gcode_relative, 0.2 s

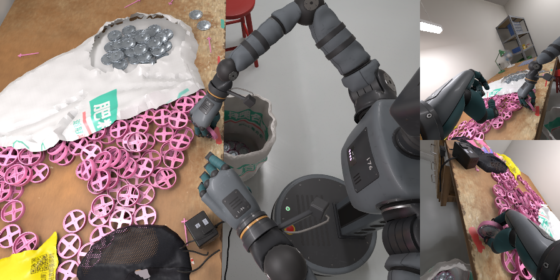R 498 -158 735, -1 0 -100, 70 71 -1, 0, tips 16 38 123, 24 51 124, 7 53 124, -10 40 61, -21 40 55. L 451 66 976, 28 -63 -73, -58 49 -65, 14, tips 17 -26 106, 17 -67 107, 6 -44 74, -10 -40 66, -22 -39 59. Camera 431 276 1511, 7 -46 -88, -100 -4 -6

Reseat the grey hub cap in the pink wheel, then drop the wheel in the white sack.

T1 G91 G1 X-0.5 Y0.0 Z0.4 A-0.4 B0.4 C0.0 S0.0
T1 M100 (index) 0.6 0.7 0.9
T1 M100 (ring) 0.0 0.0 -0.9
T1 M100 (little) -0.6 -0.7 -1.4
T2 G91 G1 X0.0 Y0.0 Z0.0 A0.0 B0.0 C0.0 S14.4
